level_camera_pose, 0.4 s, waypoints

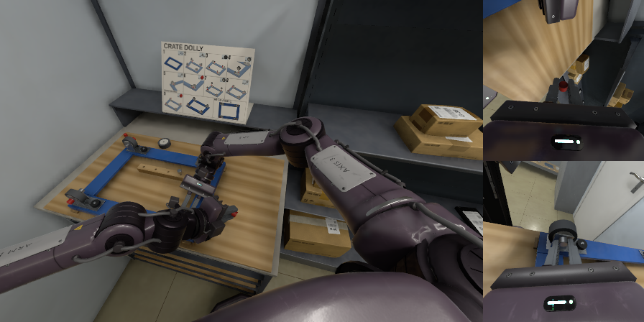R -188 560 274, -41 46 -79, -89 -41 23, 16. L -30 496 245, 58 64 50, 45 -76 46, 17. Base. Camera 641, 0 74 67, 100 0 0
R453640318459546421411459523016 L493624311558564550545424546017 B500500500

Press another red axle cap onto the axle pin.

R453640318459545421412459523000 L479624308553571547509441580000
